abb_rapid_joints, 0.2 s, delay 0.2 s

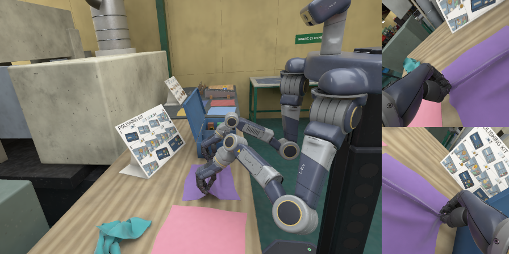R joints -54 14 50 108 -10 -79 -2, 480 -135 49, 2 0 -100, 100 4 2, 0, tips 14 38 125, 22 51 126, 2 49 126, -13 47 122, -28 49 109. L joints 45 39 -89 108 9 -84 57, 468 105 49, 1 0 -100, -100 -5 -1, 0, tips 14 -42 122, 22 -47 124, 3 -50 127, -12 -47 121, -28 -49 109. Torso joints 596. Base. Camera 363 849 603, 18 -92 -35, -98 -17 -8
T_ROB_R: MoveAbsJ [-54.5,14.0,49.7,108.0,-10.4,-78.6,-2.0], vmax, fine, tool0;
T_ROB_R: g_MoveTo 0.0;
T_ROB_R: Set_thumb [13.7,38.2,125.1];
T_ROB_R: Set_index [22.0,50.6,125.8];
T_ROB_R: Set_middle [1.7,49.2,126.3];
T_ROB_R: Set_ring [-12.6,47.1,121.6];
T_ROB_R: Set_little [-28.0,49.0,109.4];
T_ROB_L: MoveAbsJ [45.1,39.5,-89.1,108.3,9.1,-83.8,56.6], vmax, fine, tool0;
T_ROB_L: g_MoveTo 0.0;
T_ROB_L: Set_thumb [14.5,-42.2,122.0];
T_ROB_L: Set_index [21.7,-46.9,124.5];
T_ROB_L: Set_middle [2.7,-49.9,126.7];
T_ROB_L: Set_ring [-12.4,-46.9,121.2];
T_ROB_L: Set_little [-27.6,-49.2,109.3];
Set_torso [596.4];
Set_base [0.0,0.0,0.0];

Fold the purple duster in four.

T_ROB_R: MoveAbsJ [-53.0,21.8,50.3,107.7,-14.8,-83.4,-6.4], vmax, fine, tool0;
T_ROB_R: Set_thumb [21.0,79.0,102.5];
T_ROB_R: Set_index [18.1,26.9,113.8];
T_ROB_R: Set_middle [5.5,36.6,119.2];
T_ROB_R: Set_ring [-12.6,47.7,121.6];
T_ROB_R: Set_little [-27.7,49.2,109.4];
T_ROB_L: MoveAbsJ [42.1,43.2,-83.3,108.2,14.5,-86.3,54.2], vmax, fine, tool0;
T_ROB_L: Set_thumb [20.2,-73.0,104.6];
T_ROB_L: Set_index [18.3,-26.6,113.6];
T_ROB_L: Set_middle [5.4,-36.2,119.0];
T_ROB_L: Set_ring [-12.3,-47.6,121.6];
T_ROB_L: Set_little [-27.7,-49.5,109.2];
Set_base [0.0,0.1,0.0];
